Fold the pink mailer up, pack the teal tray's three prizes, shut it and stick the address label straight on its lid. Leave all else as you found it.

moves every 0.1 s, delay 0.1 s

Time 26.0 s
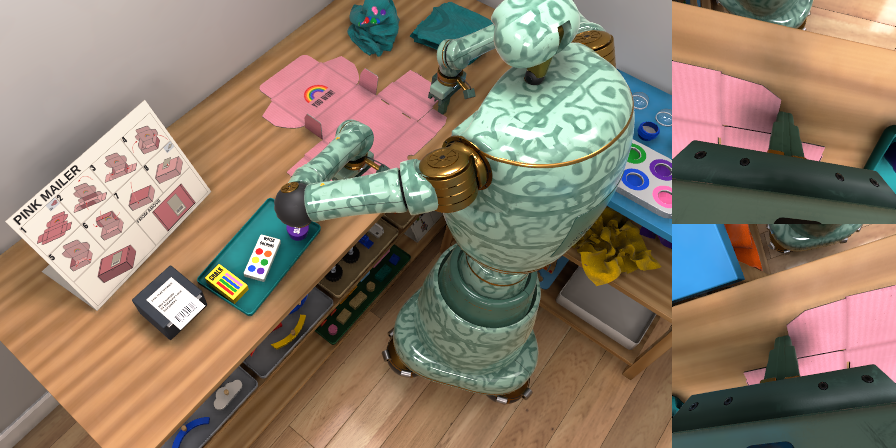C557 R577834565501600500433501426000e644760585 L510833492499600499433499426000e479759429

R496482495 L504483505
R494482493 L506482507
R493484493 L506483507
R498489497 L502489502
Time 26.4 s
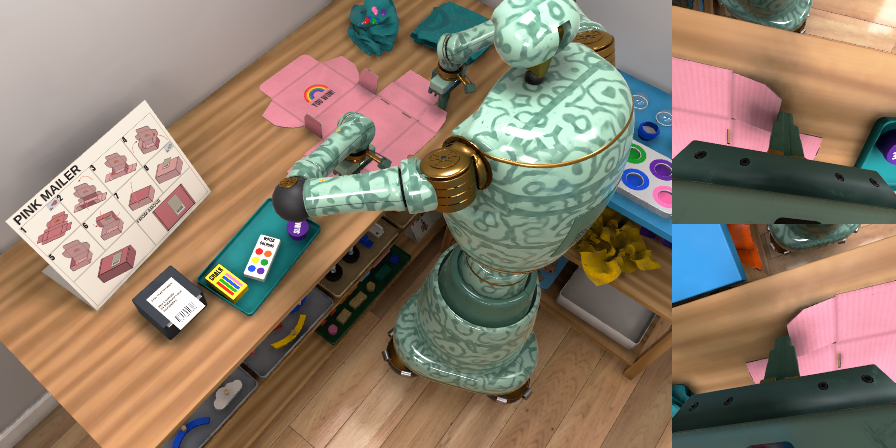C557 R576827564501600501433501426000e643757586 L511826493499600499433499426000e478755431

R503497503 L497497496502500499500
R508512508497500503500 L492512491504500497500
R509524509495500505500 L491524490506500495500
R506523506495500506500 L495523494505500495500
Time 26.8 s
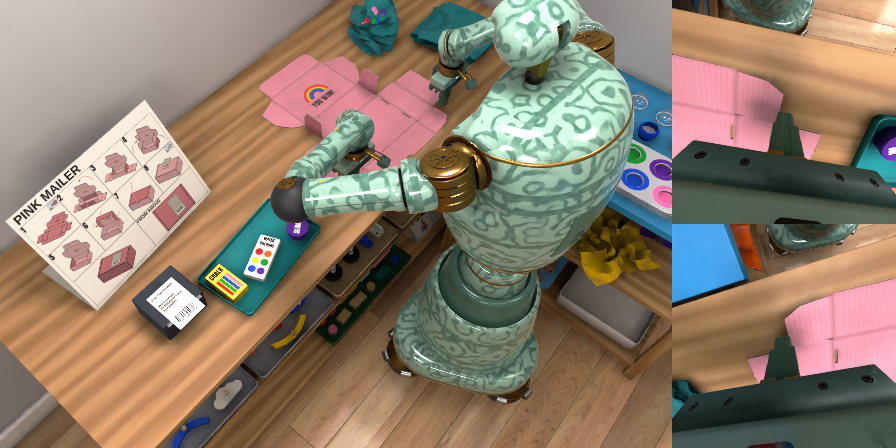C557 R577827565499600499433498426000e646757586 L510826492501600502433502426000e478756427

R501514501495500505500 L499514499505500496500
R496506497495500504500 L503506503505500496500
R494501493495500505500 L505501506506500495500
R494495493492500507500 L507495506508500493500
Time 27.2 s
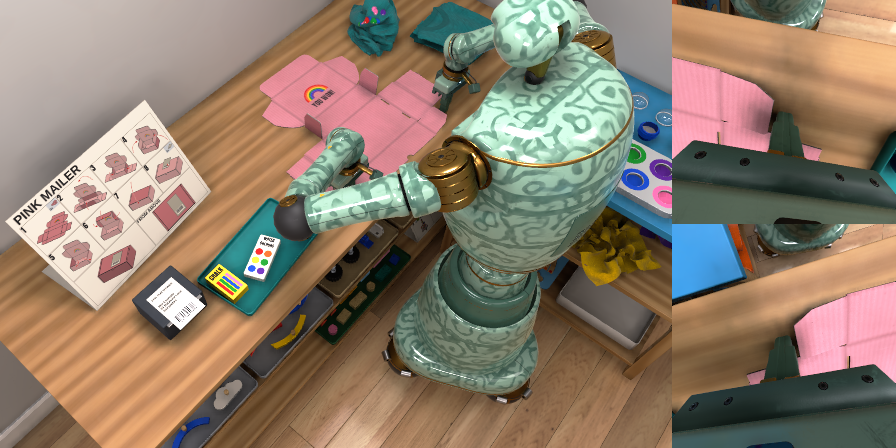C557 R578834566492599491433488427000e651760584 L509833491508599509433512427000e480760420

R496490495489500510500 L506490506510500491500
R495485494489500510500 L506485506511500490500
R492483490492500508500 L508483508509500492500
R489485487495500505500 L511484511505500495500
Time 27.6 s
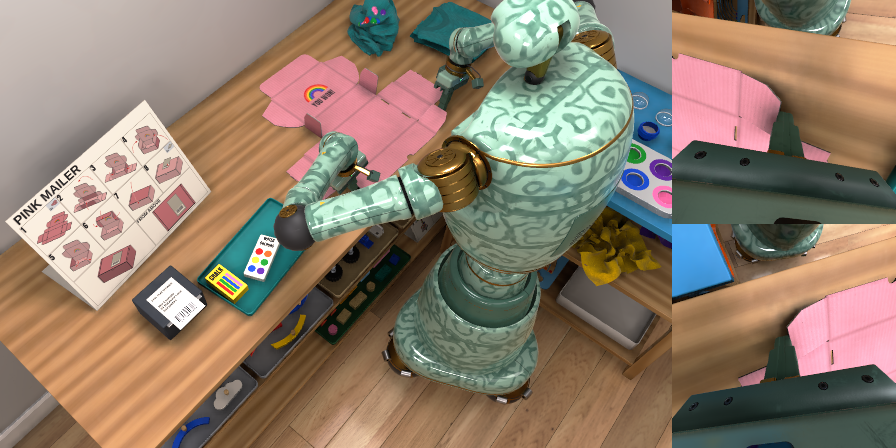C557 R576830564480595478436470429000e657760584 L511830493520596522436530429000e481759414

R487488484498500501500 L514487515
R486490483504500496500 L515490516495500504500
R486490485510500491500 L514490515490500509500
R486492484512500488500 L514492516488500512500
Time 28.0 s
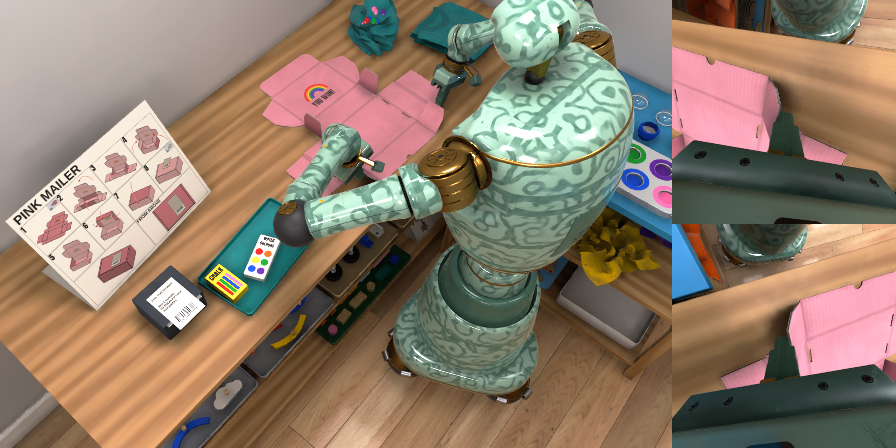C557 R571825558478595476436468430000e653759585 L516824499522595524436532430000e480759419

R485494484513500488500 L515495516487500512500
R484498483513500489500 L516498517487500512500
R484502483511500490500 L516501517489500510500
R485507483507500494500 L515507516494500506500
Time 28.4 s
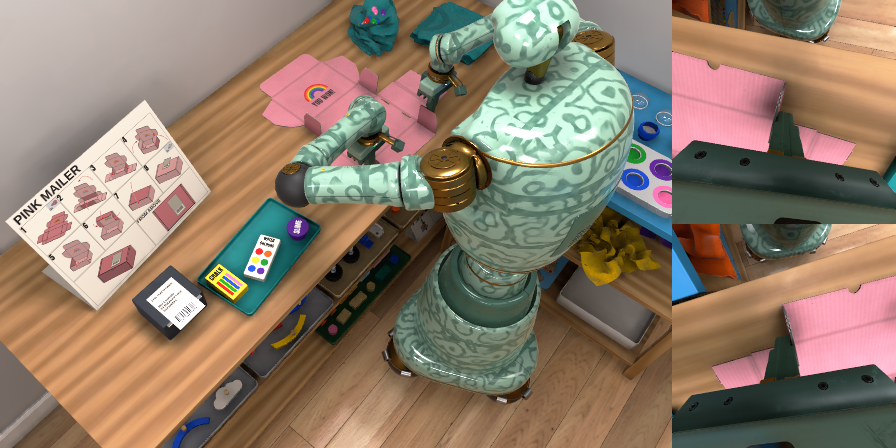C557 R565822551495600494433492426000e632758586 L523822505505600506433508426000e480756443

R486511484 L514511515
R490514487 L511515511
R493516491 L509516508
R496516494 L506515505
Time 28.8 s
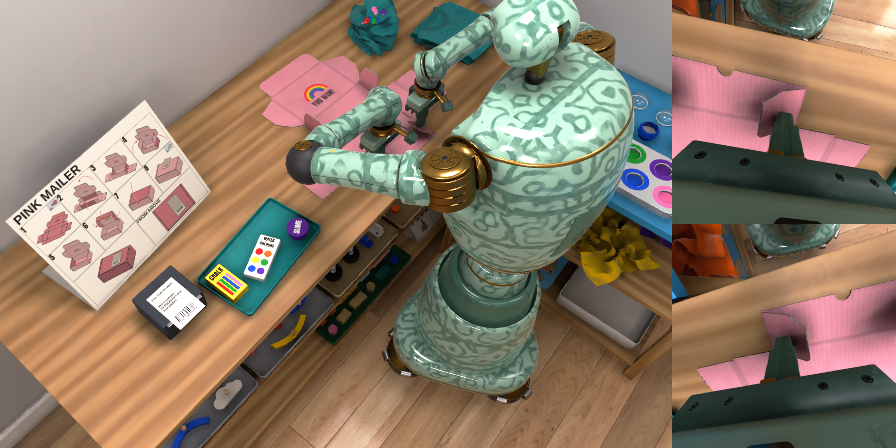C557 R559828544500600500432501426000e619761582 L529827512500600500433500426000e486759456

R497513497 L503513503
R499507498 L501507501
R500501499 L501501500
R500492499 L501492500
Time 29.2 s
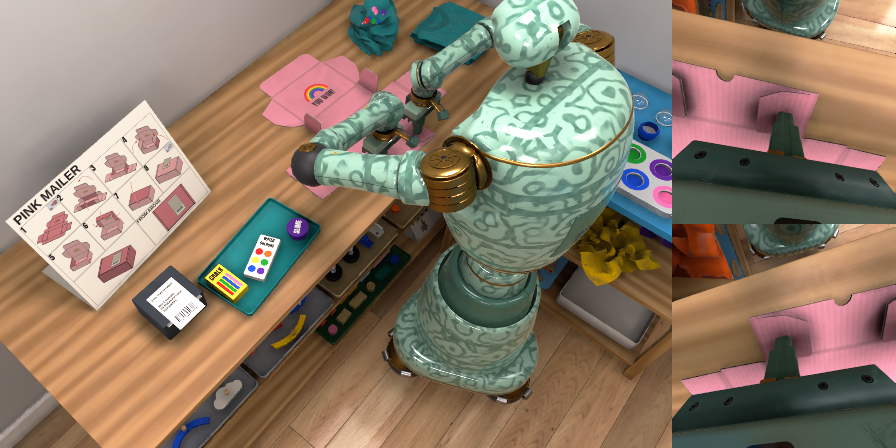C557 R558832543500600500432500426000e618764581 L530831513500600500433500426000e487762457

R499482499 L501482501
R498470498 L502470502
R498464497 L503464502
R499467498 L502467502
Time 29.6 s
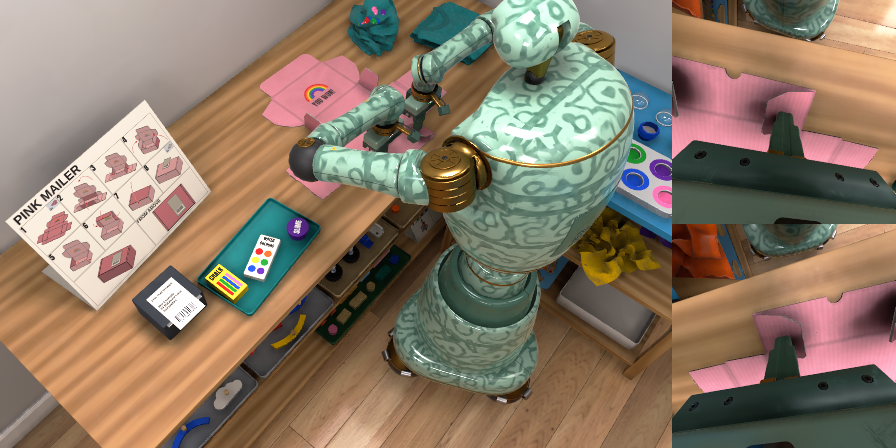C557 R557825543500600500433500426000e617759582 L530824514500600500433500426000e486757458

R500475499 L501475501
R500486499 L501486500
hold
hold
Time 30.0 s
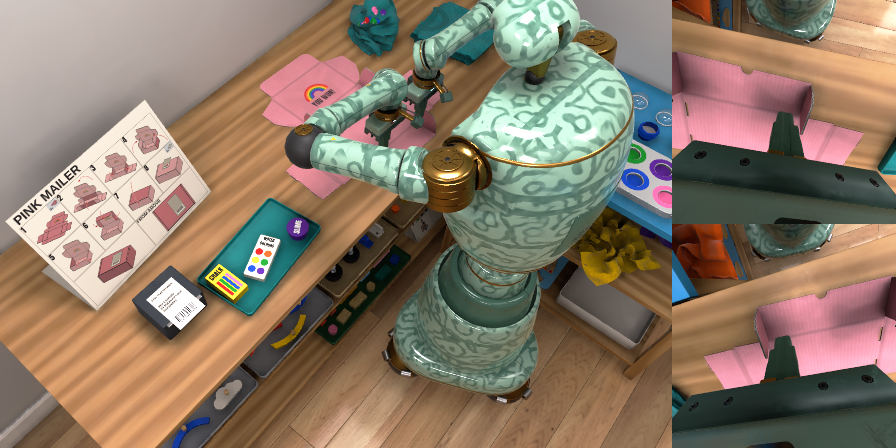C557 R557814542500600500433500426000e616752584 L531814514500600500433500426000e484749460

hold
hold
hold
hold
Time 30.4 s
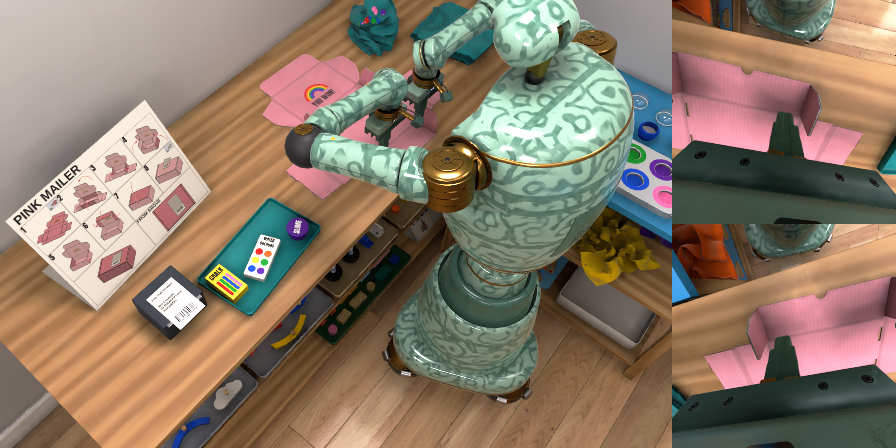C557 R557814542500600500433500426000e615752584 L531814514500600500433500426000e484749460

R496499504500492500540 L500499498500508500540
R492497507500485500540 L500498495500516500540
R490496508500482500540 L500498494500519500540
R489497508500482500540 L500498494500520500540e499505495
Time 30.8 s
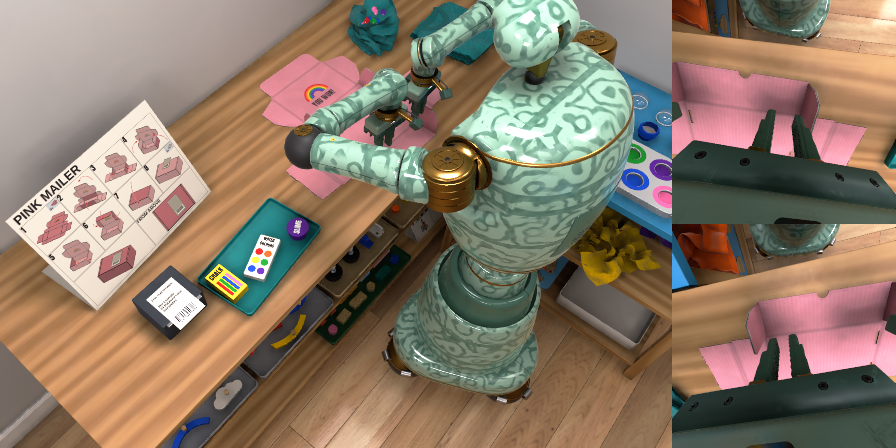C557 R554813544500600500444500417040e615752583 L531813513500600500423500437050e484750458

R489498508500482500540 L499498494500520500534e499505494
R489498507500482500521 L499498494500519500500e499504495
R489498506500481500500 L500497494500519500500
R488499506500482500500 L500498494500519500500
